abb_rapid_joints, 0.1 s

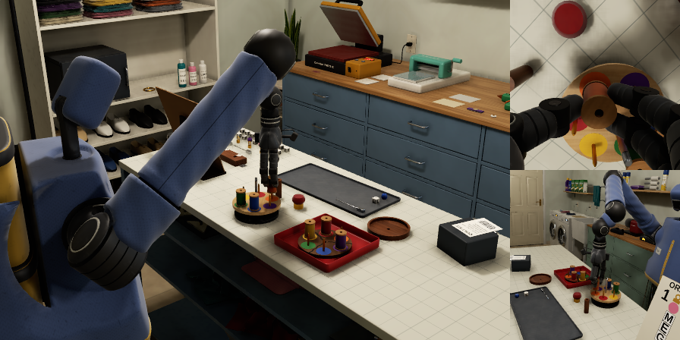R joints 131 -7 -117 90 -61 42 -50, 681 236 112, -2 -6 -100, -56 -82 6, 19, tips 0 -21 175, 15 21 178, -15 19 177. Torso joints 462. Camera -105 -1404 899, 38 84 -38, 91 -41 -2
MoveAbsJ [131.3,-7.1,-117.0,89.8,-61.4,42.1,-49.5], vmax, fine, tool0;
g_MoveTo 18.6;
Set_thumb [0.0,-21.2,175.5];
Set_index [15.2,20.9,177.7];
Set_middle [-15.2,18.9,177.2];
Set_torso [461.7];

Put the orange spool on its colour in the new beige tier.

MoveAbsJ [129.8,-7.0,-117.2,90.6,-60.8,40.2,-48.6], vmax, fine, tool0;
g_MoveTo 3.7;
Set_thumb [0.0,-12.2,172.5];
Set_index [15.2,11.9,174.7];
Set_middle [-15.2,12.9,175.2];
